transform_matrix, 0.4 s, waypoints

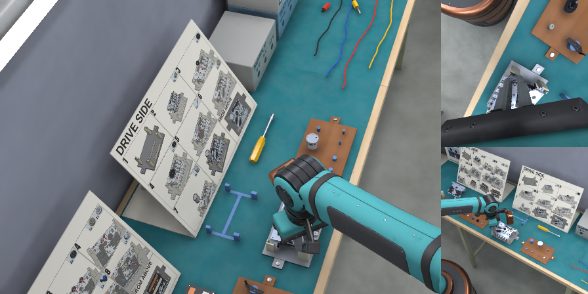R 547 -107 845, 0 0 -100, 48 88 0, 12. Camera 178 419 2014, 45 -42 -79, -77 -63 -10
matrix: -0.877 0.480 -0.005 0.547 0.480 0.877 -0.001 -0.107 0.004 -0.003 -1.000 0.845; gripper: 0.012

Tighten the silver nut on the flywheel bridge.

matrix: -0.996 0.093 -0.002 0.546 0.093 0.996 0.001 -0.111 0.002 0.001 -1.000 0.845; gripper: 0.006
